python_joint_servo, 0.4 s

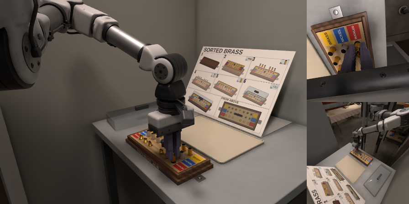R joints -39 105 110 136 94 65 19, 538 -132 53, 0 0 -100, -91 42 0, 11. Torso joints 666. Base. Camera 73 -390 374, 79 52 -32, 53 -84 -6
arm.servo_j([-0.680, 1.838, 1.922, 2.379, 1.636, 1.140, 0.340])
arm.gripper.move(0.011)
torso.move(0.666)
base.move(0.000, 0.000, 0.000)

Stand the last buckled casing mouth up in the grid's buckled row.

arm.servo_j([-0.669, 1.825, 1.943, 2.371, 1.659, 1.134, 0.333])
arm.gripper.move(0.006)
